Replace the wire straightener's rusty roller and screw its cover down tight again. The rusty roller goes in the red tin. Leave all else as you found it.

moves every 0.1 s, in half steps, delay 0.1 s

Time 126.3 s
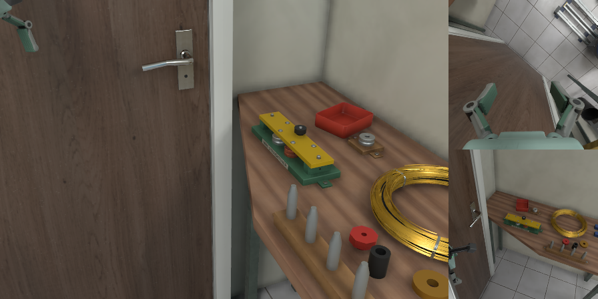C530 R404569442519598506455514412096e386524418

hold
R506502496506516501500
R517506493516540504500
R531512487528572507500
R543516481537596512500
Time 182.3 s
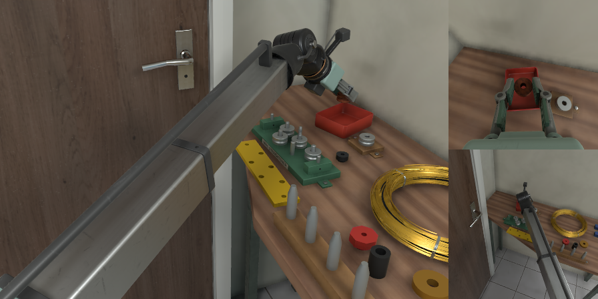C530 R572608501562562548561500421035e522576452

hold
R502504501500498500500
hold
hold
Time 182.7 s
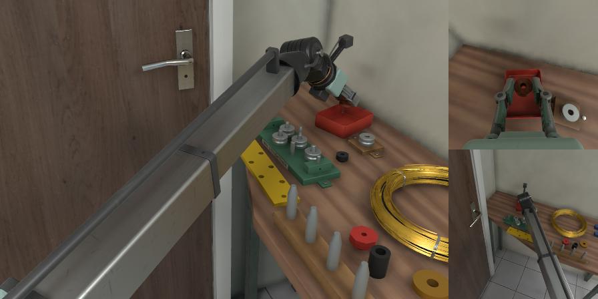C530 R573611503561562550564500423035e526580454

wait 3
R498500499
hold
hold
R498514499
R500532500
R500554500
R500564500
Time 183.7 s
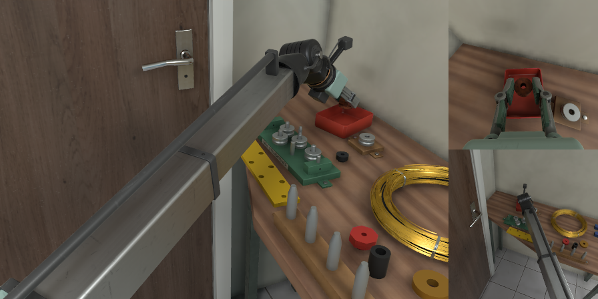C530 R573613503561562550564500423035e525582453

R500560500
R498546499
R498528499
R500516500500500500510
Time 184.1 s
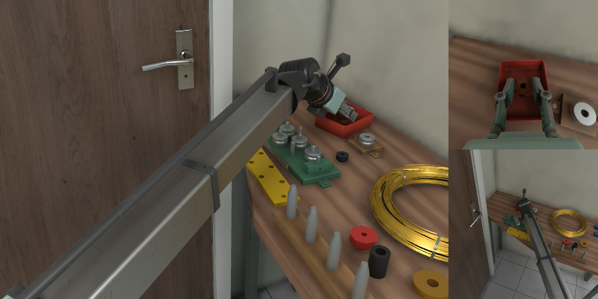C530 R573622503561561550564500423035e525590453

R500506500500500500508
hold
hold
hold
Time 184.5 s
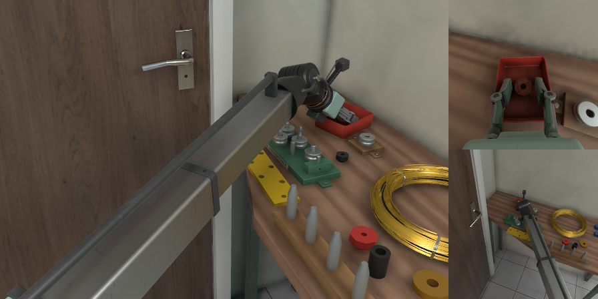C530 R573624503561561550564500423043e525592453

hold
R500480500
R501456498
R502424492
R506408476500502500504
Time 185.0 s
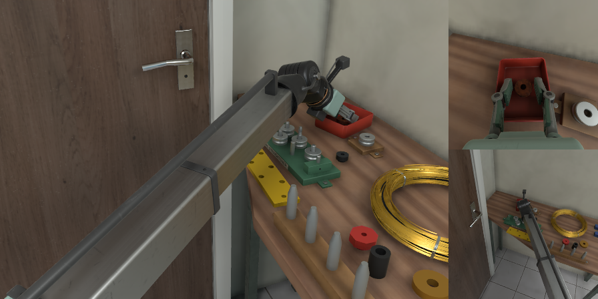C530 R573622503561561550564500423043e525590453

R514420442500516500500
R521446405501532498509
R527478381503544495500
R527498377504548493500
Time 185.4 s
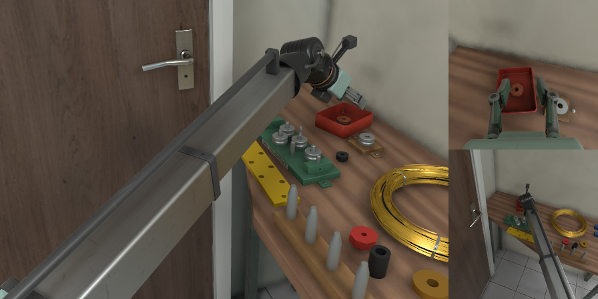C530 R575609495564562546558500419052e525579449

R522514399504540493500
R516524429503530495500
R508522462
hold
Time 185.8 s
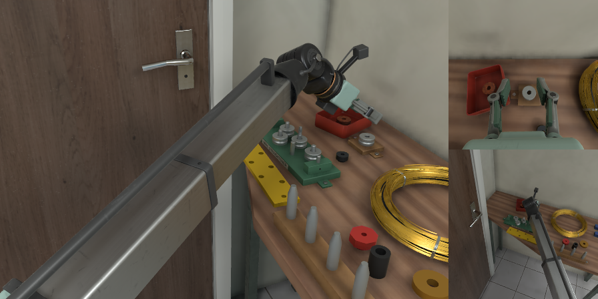C530 R579610478575558531538500407052e522581440

hold
hold
hold
hold
R500512500
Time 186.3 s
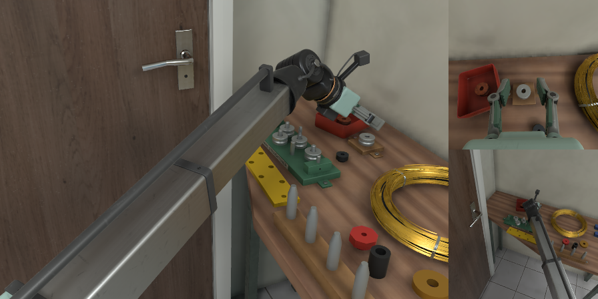C530 R579612476577558529535500406052e522583439

R502526501
R502542501
R502550501
R500550500
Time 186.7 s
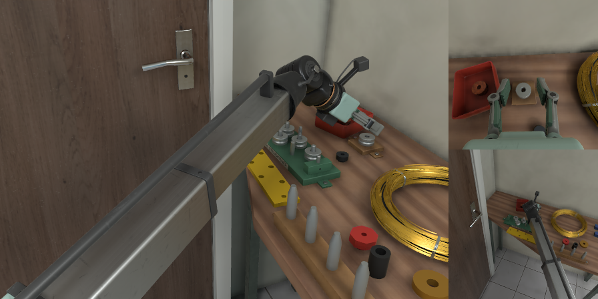C530 R579615476577558529535500406052e522586439

R500542500
R500528500
R500516500
R500508500
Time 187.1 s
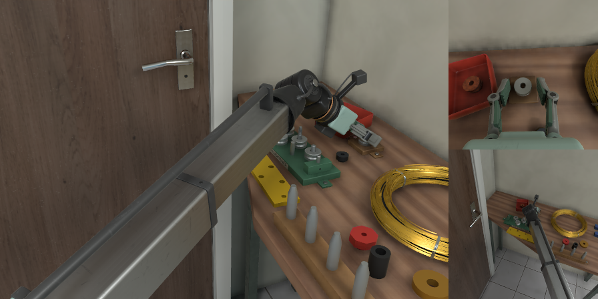C530 R579622476577558529535500406052e522592439

hold
R500502500500500500460
R500500500500500500460
R500500500500500500460
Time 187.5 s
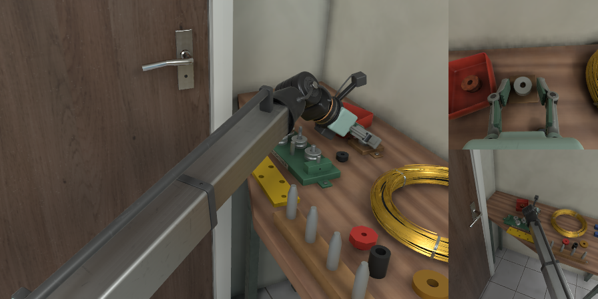C530 R579623476576558529535500406051e522593439

R500500500500500500460
R500500500500500500490
R500500500500500500490
R500500500500500500490
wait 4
R500480500
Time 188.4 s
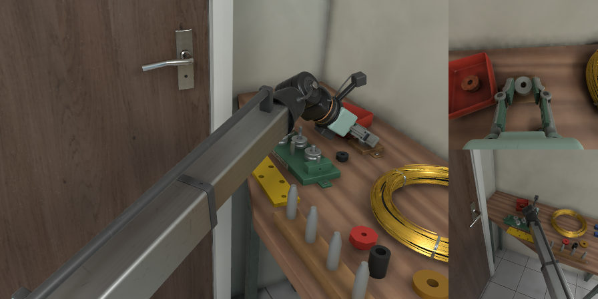C530 R579623476577558529535500406035e522593439

R500460500
R496430498
R488412496
R465412489
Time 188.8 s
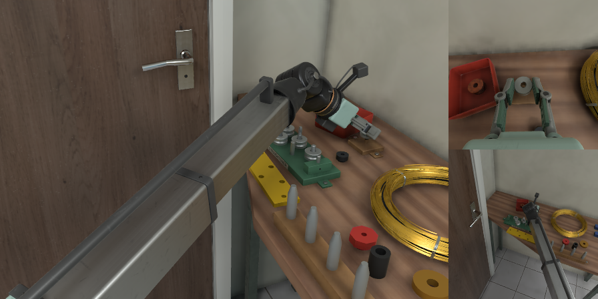C530 R579617476576558529535500406035e522589439

R437422482
R409450472
R390472464
R379490461
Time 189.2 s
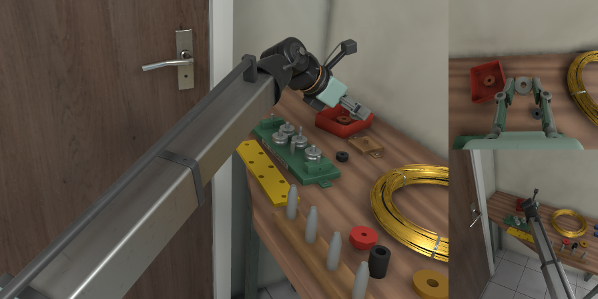C530 R569605473576558529535500406035e515577436

R374496461
R374498461
R378502463
R393516468
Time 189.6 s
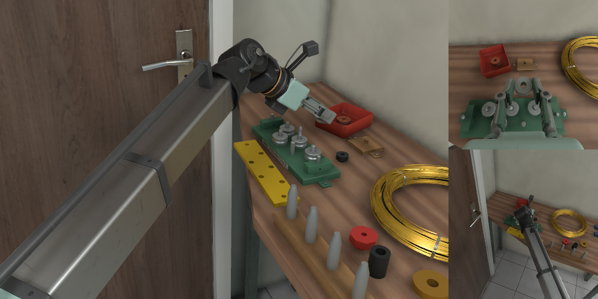C530 R548604466577558529535500406035e496577429

R415532473
R447546484
R473548491
R492536498
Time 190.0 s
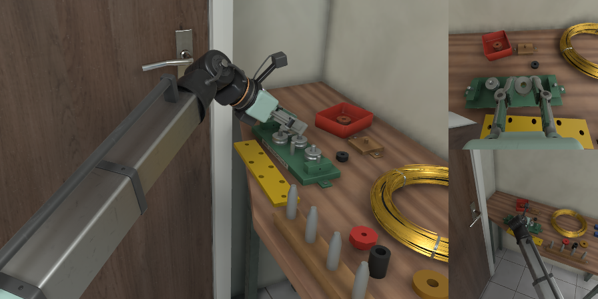C530 R535609462577558529535500406035e482580424

hold
hold
hold
hold
R498508499
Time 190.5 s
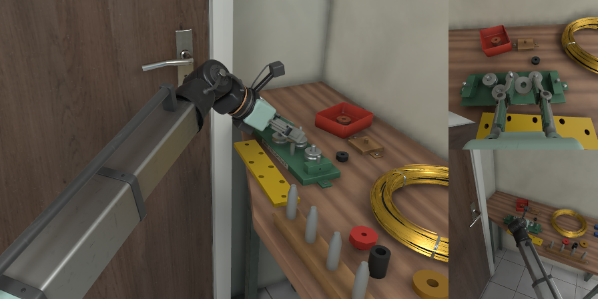C530 R535613462576558529535500406035e481584424

R498520499
R498532499
R500538500
R499542502500500500500
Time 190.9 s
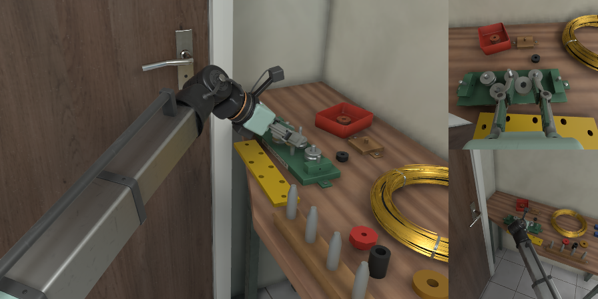C530 R534616462577558528535500406035e481587424

R499540502
R498528499
hold
hold
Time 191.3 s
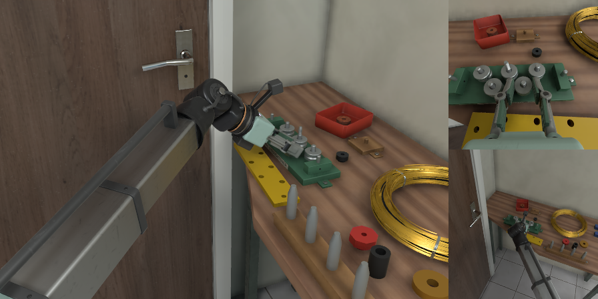C530 R535622462577557528535500406035e480592424

hold
R499500502500500500510
hold
hold
hold
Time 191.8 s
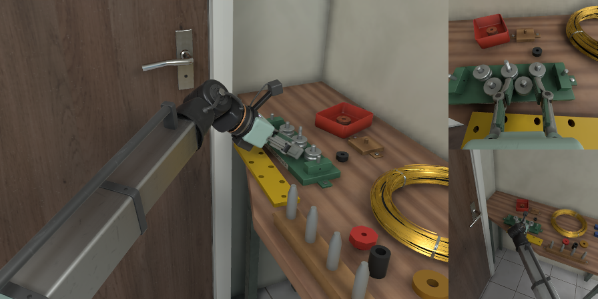C530 R534622462577557528535500406045e480593424

hold
hold
R501480498
R501460498502502501500
R500438500508508511500
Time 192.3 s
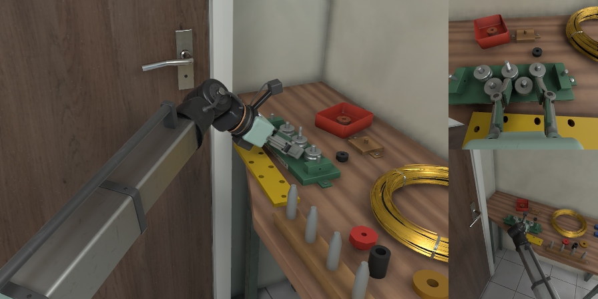C530 R534621462577557528535500406045e480593424

R498434499517518524500
R493438496527532540500
R488448492532544552505
R480462486535554560500
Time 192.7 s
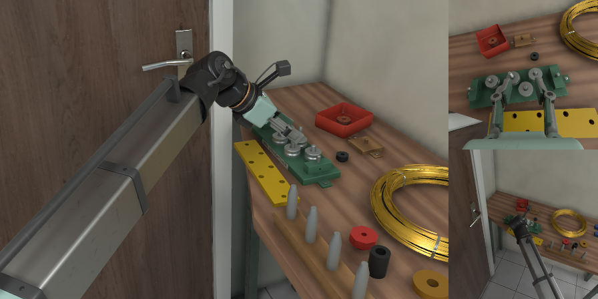C530 R534611462571565526523514404045e482581425

R474478480534560562511
R468488475529564562500
R463496472526566560506
R460500468522568558500
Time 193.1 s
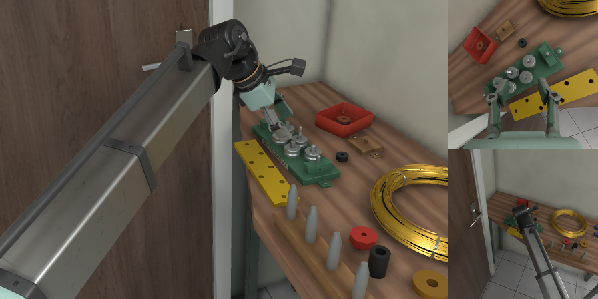C530 R530607459555581520488532406056e488568426

R460506468517572556504
R464512470512574556500
R468518475507576553500
R474526480503578551500
